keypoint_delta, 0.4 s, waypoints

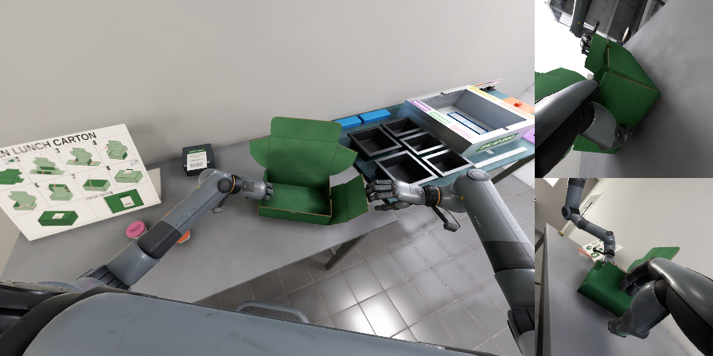R 355 557 333, -62 77 15, -75 -64 18, 50, tips 17 14 124, 27 80 125, 6 80 125, -16 80 121. L -19 628 406, 26 87 41, -96 20 18, 6, tips 16 -37 122, 24 -58 124, 6 -60 124, -14 -62 121. Base. Head 8 52. Camera 1447, 0 79 62, 100 0 0

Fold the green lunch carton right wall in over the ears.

R449476512493497501496494500t500500500i500500500m500500500r500500500 L498524499505496503494499505t502493498i500505499m500502499r500501500 B500500500
